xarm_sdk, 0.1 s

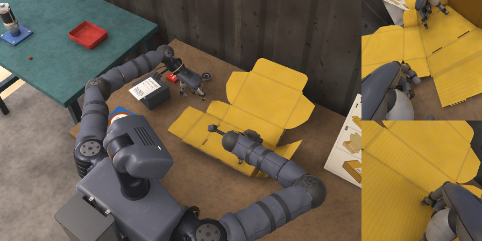R 536 -35 15, 5 0 -100, 100 0 5, 61, tips 5 -10 122, 14 87 128, 7 45 63, -10 42 56, -22 42 51. L 604 275 43, -2 -11 -99, -19 98 -10, 41, tips 15 -8 117, 15 -86 118, 6 -43 74, -10 -40 66, -21 -39 59. Base. Camera -282 -552 1370, 44 46 -77, 64 -77 -9
right.set_servo_cartesian([535.5, -35.0, 14.9, 177.0, -0.2, 90.0])
right.set_gripper_position(539)
right.move_thumb(4.8, -10.0, 122.4)
right.move_index(13.8, 86.7, 128.1)
right.move_middle(6.5, 45.0, 62.8)
right.move_ring(-9.8, 42.0, 56.0)
right.move_little(-21.7, 41.5, 51.1)
left.set_servo_cartesian([604.1, 275.0, 42.6, -174.0, -2.2, -169.0])
left.set_gripper_position(366)
left.move_thumb(15.3, -8.4, 117.4)
left.move_index(14.6, -85.9, 118.3)
left.move_middle(5.9, -43.5, 74.2)
left.move_ring(-9.8, -40.0, 65.7)
left.move_little(-21.3, -39.0, 59.3)
base.move(0.0, 0.0, 0.0)

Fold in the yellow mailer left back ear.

right.set_servo_cartesian([536.8, -36.1, -7.2, 178.1, -0.1, 89.7])
right.set_gripper_position(404)
right.move_thumb(15.3, 2.8, 126.8)
right.move_index(15.5, 88.8, 127.9)
right.move_middle(6.5, 44.6, 63.2)
right.move_ring(-10.1, 41.5, 56.6)
right.move_little(-20.9, 40.7, 51.7)
left.set_servo_cartesian([643.8, 263.0, 29.4, -177.7, -4.4, -161.0])
left.set_gripper_position(367)
left.move_thumb(15.2, -8.3, 117.4)
left.move_index(14.7, -85.8, 118.2)
left.move_middle(5.9, -43.4, 73.8)
left.move_ring(-9.9, -39.9, 65.8)
left.move_little(-21.1, -39.1, 59.4)
